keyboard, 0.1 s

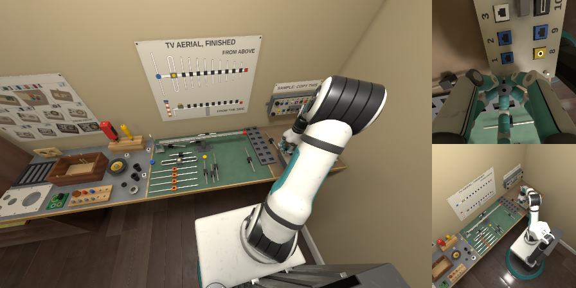R 405 669 521, -3 100 -4, -80 -5 -60, 19, tips 0 -18 145, 17 -6 145, 11 14 145, -10 14 145, -16 -5 145. Base. Camera 758, 0 77 64, 100 0 0

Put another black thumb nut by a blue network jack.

> f3 x15
